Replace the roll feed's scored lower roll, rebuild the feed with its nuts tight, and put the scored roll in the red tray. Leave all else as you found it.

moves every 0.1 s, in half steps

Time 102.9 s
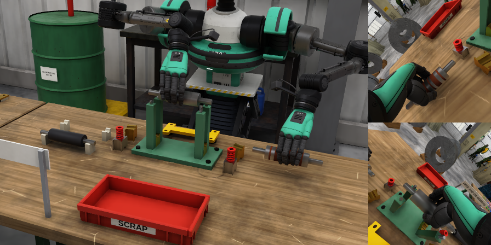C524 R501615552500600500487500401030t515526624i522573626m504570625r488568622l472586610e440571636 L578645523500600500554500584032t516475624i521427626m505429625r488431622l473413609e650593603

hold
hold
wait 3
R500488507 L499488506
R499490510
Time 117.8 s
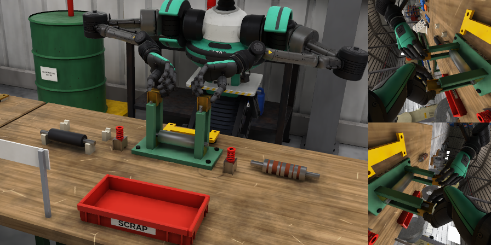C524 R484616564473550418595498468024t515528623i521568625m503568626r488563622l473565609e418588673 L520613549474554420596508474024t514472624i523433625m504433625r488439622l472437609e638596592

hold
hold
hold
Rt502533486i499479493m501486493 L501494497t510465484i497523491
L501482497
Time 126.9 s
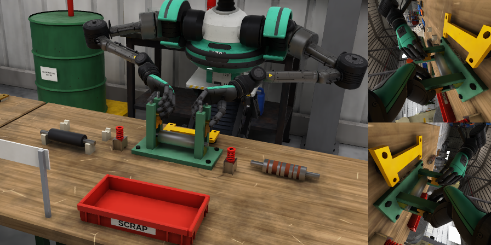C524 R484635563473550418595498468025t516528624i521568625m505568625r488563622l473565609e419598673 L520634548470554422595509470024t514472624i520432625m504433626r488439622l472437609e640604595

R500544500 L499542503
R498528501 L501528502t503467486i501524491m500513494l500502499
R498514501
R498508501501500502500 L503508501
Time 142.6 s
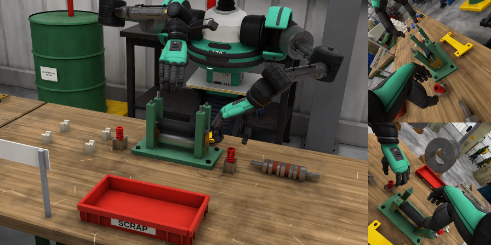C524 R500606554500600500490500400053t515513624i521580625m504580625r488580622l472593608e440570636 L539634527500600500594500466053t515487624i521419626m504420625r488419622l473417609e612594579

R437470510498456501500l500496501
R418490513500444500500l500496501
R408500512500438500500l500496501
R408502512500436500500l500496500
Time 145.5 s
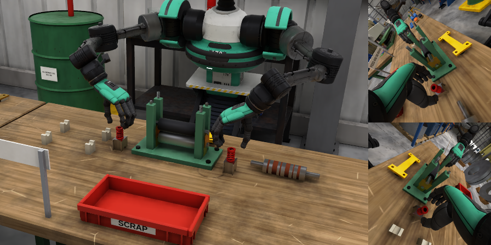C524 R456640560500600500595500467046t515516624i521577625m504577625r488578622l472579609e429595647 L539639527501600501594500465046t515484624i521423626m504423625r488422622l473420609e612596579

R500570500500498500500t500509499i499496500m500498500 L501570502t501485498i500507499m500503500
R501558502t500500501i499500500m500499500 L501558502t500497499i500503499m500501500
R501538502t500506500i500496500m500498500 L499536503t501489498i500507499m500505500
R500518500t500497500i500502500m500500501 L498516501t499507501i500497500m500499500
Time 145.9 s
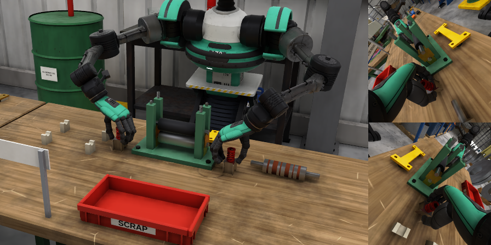C524 R456653559500600500595500468040t515520624i521574625m504575625r488577622l472578609e430601647 L539651528501600501594500465034t515476623i521428625m504425625r488424622l473421609e612601580

Rt500498500 L500504500m500499500
Rm500501500 Lt499509502
Lt500504500
Rt500502500i500498500m500496499r500497500l500497500 Lt500497500i500502500m500502500r500503500l500503500
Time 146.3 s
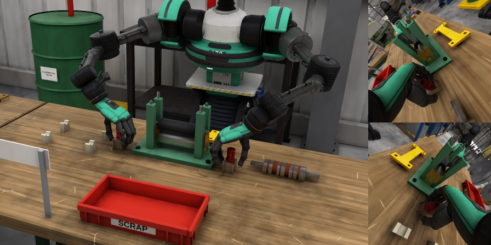C524 R456654559500600500595500468042t515518624i521576625m504575625r488577622l472578609e431601647 L539652527501600501594500465043t515483625i521425625m504424625r488424622l473421609e612601580

Rt500508500i500492500m500491500r500491500l500492500 Lt500490500i500507501m500508501r500509500l500509500
Rt500512500i500489500m500488500r500488500l500488500 Lt500488500i500511500m500511500r500513500l500513500
Rt500511500i500489500m500493500r500489500l500490500 Lt500490500i500511500m500511500r500506500
Rt500504498i500500499m500501499r500498500l500498500 Lt501493498i500502499m500501499r500502499l500503500
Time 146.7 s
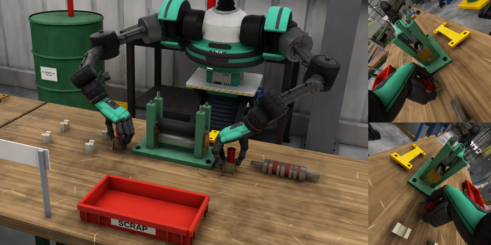C524 R456653559500600500595500468028t515525625i521568626m504568626r488565622l472567609e430601647 L539652528501600501594500465028t515475625i521432626m504433626r488433622l473433609e612601580

Rt501517495i500495498m501498498 Lt502480493i499506497m501502498r500502499
Rt503529489i500489496m501494497r500503500 Lt503468487i499513495m501505496r500505499
Rt503528489i500486496m501492497r500499499 Lt503469487i499516495m500508497r500505499
Rt503529489i499482495m500488497r500495498l501498500 Lt502470488i499519495m500510497l500502500
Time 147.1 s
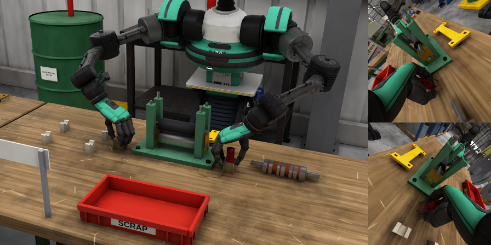C524 R455654559500600500595500468026t516529623i521569625m504569625r488567622l472568609e430601647 L539652527501600501594500465025t516471624i521431625m504431625r487433622l473433609e612601580

Rm500487496l501497500 Lr501506498
Rt502528489i499481494r500497499
Rr500499500 Lt501470488i500519494
hold
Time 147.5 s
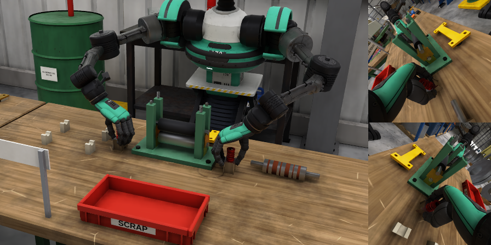C524 R456654559501600500595499468025t516529624i521569625m504568625r487564621l473566609e430601647 L539652527500600501594500465025t517471624i520431625m504432625r487434622l473435609e612601580

Lt500470488r500492500l500492500
Lr501491500l501487500
Lr502491500l500487500
Lt502470488r500491500l500491500
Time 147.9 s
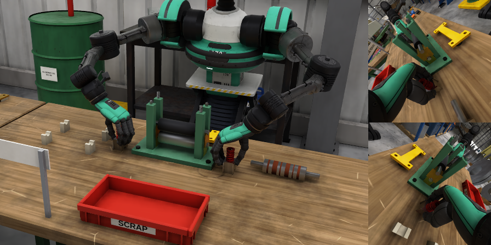C524 R456654559501600500595499468025t516528624i521568625m504568625r487564621l473565609e430601647 L539652527500600501594500465025t515471624i520431625m504431625r488426622l473423609e612601580

Lt503470488r499495500l499494500
Lr499498500
Lm501511496r499501500
hold
hold
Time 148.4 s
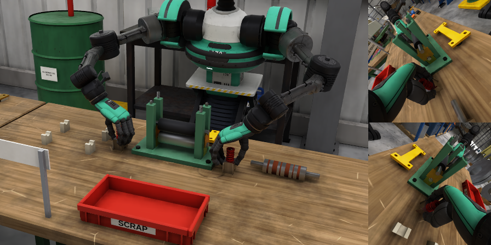C524 R456654559501600500595499468025t516528624i521568625m504568625r487564621l473565609e430601647 L539652527500600501594500465025t515471624i521431625m504431625r487422622l473417609e612601580

hold
Rt501530488r500509500l500513500
Rr502508499l501513500
Rl500513500
Rr500509500l500508500
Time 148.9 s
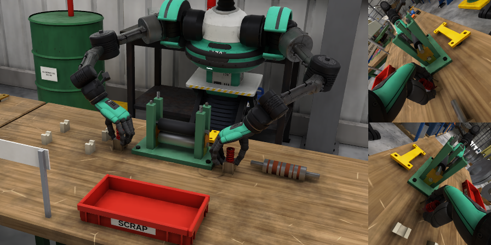C524 R456654559501600500595499468025t516528624i521568625m504568625r489571620l473578609e430601647 L539652527500600501594500465025t515471624i521431625m504431625r487422622l473417609e612601580

hold
Rr498505501
hold
hold
hold
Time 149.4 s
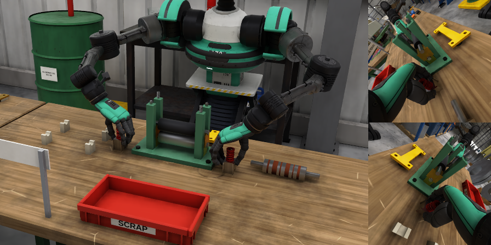C524 R456654559501600500595499468025t516529624i521568625m504568625r487578621l473583610e430601647 L539652527500600501594500465025t515471624i521431625m504431625r487422622l473417609e612601580

R501472502 L501472502e503484498
R501440502 L500442500e505474497
R503404501e493458497 L498404501499500503500e506464494
R504382502e497450495 L498382504e500456493
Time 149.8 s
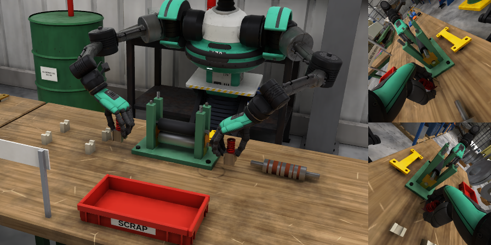C524 R456643559500600500595500468025t515529624i521568625m504569625r487578621l473583610e429596647 L539642527500600501594500465025t515471624i521431625m504431625r487422622l473417609e612597579

R506368501e499448491 L497370502e493448493
R506372501501500497500e504450488 L497372502e486448493
R506376501e509452485 L498376504503500501500e481450493
R512380500501500497500e512454482 L493380507e476450496
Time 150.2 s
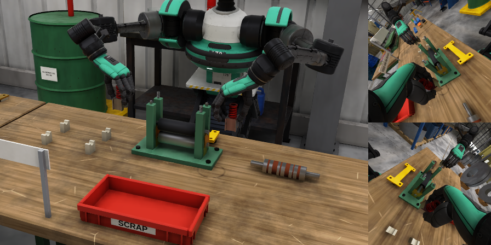C524 R456616559501600500595499468025t515529624i521568625m504569625r487578621l473583610e430586645 L538615528499600501594501465025t515471624i521431625m504431625r487422622l473417609e610586578

R539406501502502489500e514468484 L473406525509500506500e477466498
R565438501504504481500e510488489 L454436544515498509500e480486499
R578472502505504478500e505506492 L444470553519498511500e487508499
R581496500505504478500e501518497 L440496555519498514500e496518498
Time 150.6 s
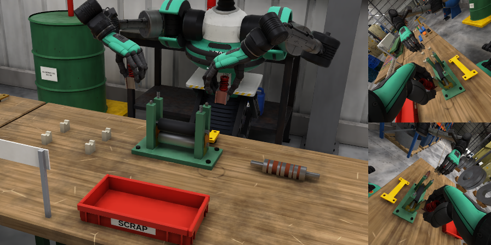C524 R469602560512599503593489466025t515528624i521568625m504569625r487578621l473583610e432582643 L529600536493599511594510466025t515471624i521431625m504431625r487422622l473417609e606582577

R569514501504504481500e498524501 L449514547518498512500
R550524501504504483500e498526501 L465522534513498509500
R527530502e498524504 L481530519506498506500
R509532503e496516505 L495530508
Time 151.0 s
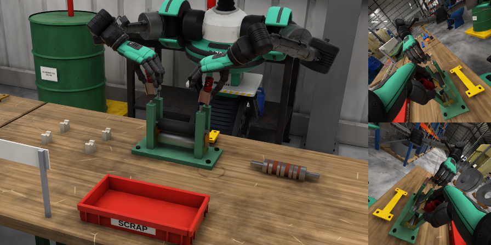C524 R480607560523597505591480463025t515528624i521568625m504569625r487578621l473583610e432587643 L521605543487597520593519469025t515471624i521431625m504431625r487422622l473417609e607587577

R501520502 L501520502
hold
hold
hold
hold
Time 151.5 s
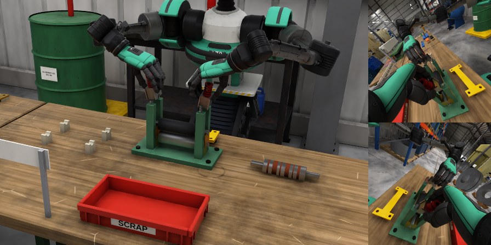C524 R480610560524597505591480463025t515528624i521568625m504569625r487578621l473583610e431588643 L521608544486597520593520469025t515471624i521431625m504431625r487422622l473417609e607588577

hold
hold
R500506504 L504504502504500502500
R499514506497502499500 L506510506505500504500
R499514503 L505510504505500504500
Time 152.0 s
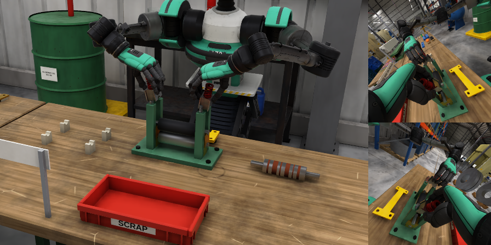C524 R480612560524597504591479463025t515528624i521568625m504569625r487578621l473583610e431589644 L521610544485596522593521470025t515471624i521431625m504431625r487422622l473417609e608590578

R501508502 L501506502501500502500
R499502498498500501500 L501504497498500501500
R497500495495500503500 L500500496494500502500
R500502500484500505500 L500500500484500505500
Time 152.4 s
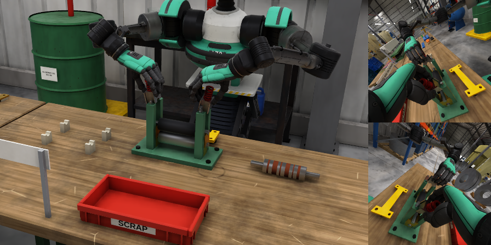C524 R480613559523597502591479463025t515528624i521568625m504569625r487578621l473583610e431590644 L521611543484596521593522469025t515471624i521431625m504431625r487422622l473417609e609591578

R504504507478500510500 L501500509478500507500
R510504505485500510500 L498500511483500504500
R512502497497500509500 L491500508493500497500
R511502495503500512500 L491502504495500489500
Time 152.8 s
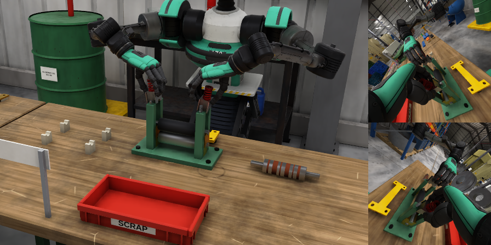C524 R481614560517598492592482465025t515528624i521568625m504569625r487578621l473583610e429590647 L520612545482598510592520467025t514471624i521431625m504431626r487422622l473417609e612591579

R511502498506500517500 L492502505494500483500
R512504500509500521500 L493502507491500479500
R509504499509500521500 L494502506491500479500
L495502503494500487500
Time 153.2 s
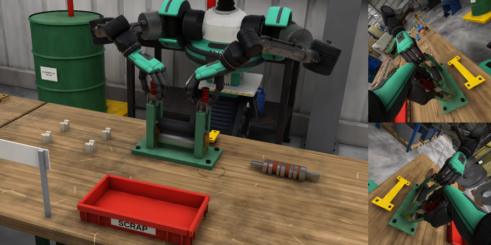C524 R482616560503600498594497465025t515528624i521568625m504569626r487578621l473583610e431587643 L519613545496600504594505466025t514471624i521431625m504431626r487422622l473417609e608588578

R503496501500500504500
L501496502
hold
hold
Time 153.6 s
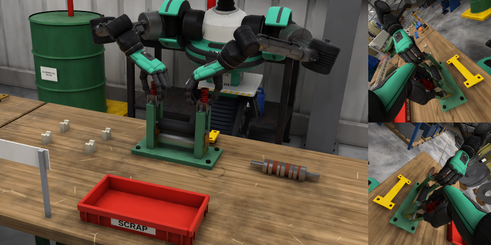C524 R482616560501600498594499465025t515528624i521568625m504569626r487578621l473583610e432586643 L519613545498600504594503466025t514471624i521431625m504431626r487422622l473417609e608587577

hold
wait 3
L502498503
hold
hold
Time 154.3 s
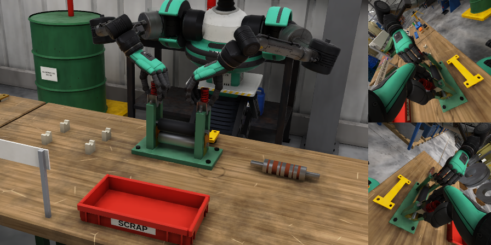C524 R482616560501600498594499465025t515528624i521568625m504569626r487578621l473583610e432586643 L519613545498600503594503466025t514471624i521431625m504431626r487422622l473417609e608587578

hold
R501516502e498502504 L501516502
R501536502e495512508 L501538502
R500554500e495520508 L501556502
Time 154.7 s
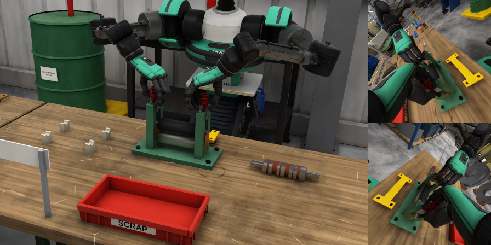C524 R482621560501600498594499465025t515528624i521568625m504569625r487578621l473583610e431587644 L519619545498600503594503466025t514471624i521431625m504431626r487422622l473417609e608589578

R500560500e495524508 L501562502
R501552502e497520507 L502552503
R501534502 L502536503
R499514503 L501516502
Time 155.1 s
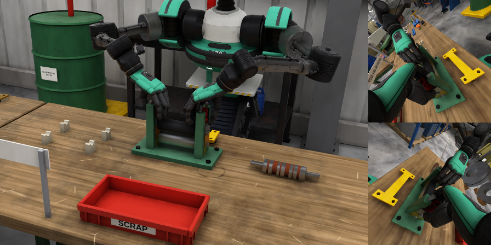C524 R483631560501600498594499465025t515528624i521568625m504569625r487578621l473583610e431592645 L519629545498600503594503466025t514471624i521431625m504431626r487422622l473417609e610594578

hold
R500500500
hold
R500502500t502523492i500486496m500491497 L501502502t503477492i500514496m500509497
Rt500508498i500495499m500497499 L501500502t501492498i500505499m500503499
R500500500t500499500i500501500m500501500r500501500 Lt500501500i500499500m500499500r500499500
Rt500499500i500501500m500501500r500502500l500502500 L501498502t500501500i500499500m500499500r500498500l500498500
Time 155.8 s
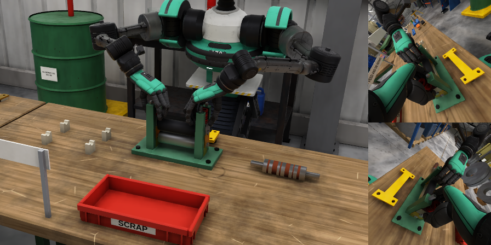C524 R482631560501600498594498465028t515527624i521570625m504570626r487578621l473583610e431592645 L519629546498600503594503466028t513473624i521430625m504429626r487421622l473417609e610594578

R500494500t500499500i500502500m500502500r500503500 L500494500t500502500i500498500m500498500r500497500l500497500
R500474500t500498500i500502500m500502500r500503500l500503500 L500474500i500498500m500498500r500497500l500497500
R501448502t500493500i500506500m500505500r500506500l501502500 L500450500t501507500i500495500m500495500r500494500l500495500e495474496
R501428502t500491500i500508500m500506500r500507500l500504499 L500428500t501509501i500493500m500494500r500494500e492464495
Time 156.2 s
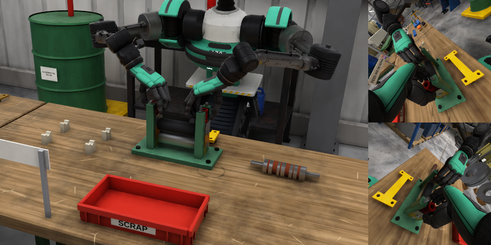C524 R482624560501600498594499465037t515522624i521574625m504574626r487583621l473587610e431590644 L519622545498600504594503466037t513477624i521426625m504425626r487416622l472411609e610592578

R501420502i500505500r500504500 L500420500i500496500m500496500r500497500l501499500e487462494
R500416500i500501500r501500500l500502500 L500416500t501505500r500501500l500501500
R500420504502504499500r501497501l500501500 L501422502502496499500t501502500r501503500l500502500
R506442520501520494500r500496501l500499500 L507444519506480501500r501504500l499502500
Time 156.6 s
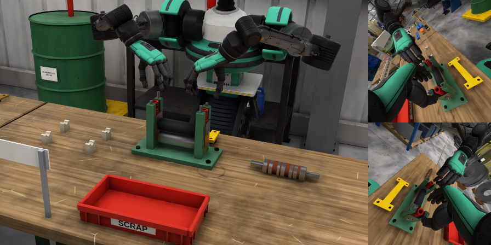C524 R483607560501600499593498462045t515517624i521577625m504577626r488584622l473590609e432583643 L520606546498600504595503469046t515483624i521423625m504423626r487416622l473412609e607584577

R512470540503540491500r500495500l500497500e466486551 L517470537508460505500r500504500l500503500
R515486552504552488500r500495500l499499500e458492568 L524486549510448505500r500504500l500504500
R518494557505556485500r500496500l499497500e459496576 L526494555510444505500r500504500l500504500
R518500557506558484500r500497500l500496500e464494578 L526500555510442505500l500504500
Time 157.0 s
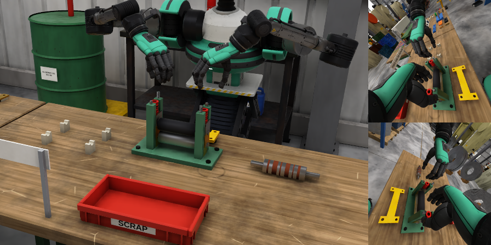C524 R486605571510599499571492430046t515517624i521577625m504577626r488579622l472586609e424582656 L524603557492599509599508507046t515483624i521423625m504423626r488421622l473417609e623584582

R518502557506558484500l500494500e473492572 L525502553513440506500l500504500
R518504557506558484500l500495500 L525504553513440506500
R519510555506558484500 L521510555513442506500
R525542543506554487500 L509540551512446504500
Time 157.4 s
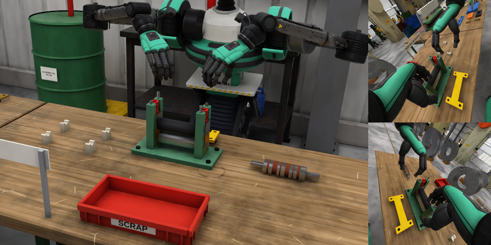C524 R490607583520598496534490407046t515517624i521577625m504577626r488578622l472580609e419581671 L528605568482598512586510549046t515484624i521423625m504423626r488422622l473420609e637582590

R533576529507548488500 L494574542509452503500
R535600511505538490500 L482600531509460503500
R533610500505530492500 L475610523507468503500e489526490
R534612497503526493500 L472610523505474504500
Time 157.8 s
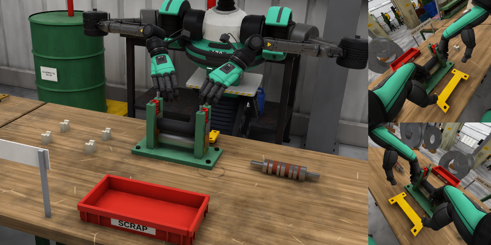C524 R498628585525597494507492401046t515517624i521577625m504577626r488578622l472580609e418586671 L524627575476596512569508572046t515483624i521423625m504423626r488422622l473420609e638587591

R532606498501524494500e511538465 L474604522504476502500
R525584498502520496500 L480582517504480502500
R518556498501514497500 L486556511501486502500
R509528499 L492528505
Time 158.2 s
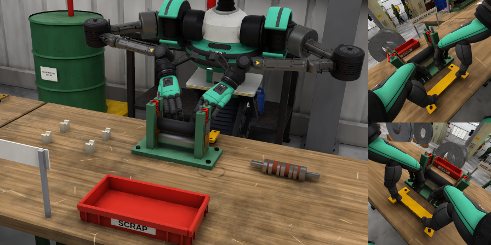C524 R503644585527596491494493400046t515517624i521577625m504577626r488578622l472580609e421593664 L520643578473596511560507580046t515483624i521423625m504423626r488422622l473420609e633595588

R503510501 L498510501500498500500
hold
hold
L500498500
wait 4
L499500498
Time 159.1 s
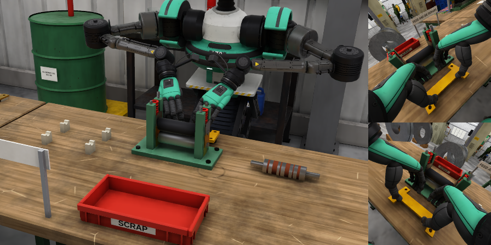C524 R503645585527596491494492400046t515517624i521577625m504577626r488578622l472580609e421594664 L520643578473596511559507580046t515483624i521423625m504423626r488422622l473420609e633595588

hold
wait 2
Lt500501500i500499500m500501499
Lt500507501i499492501m500510495r500506498l500501500
Lt500517501i497481501m501523480r500523488l502516497
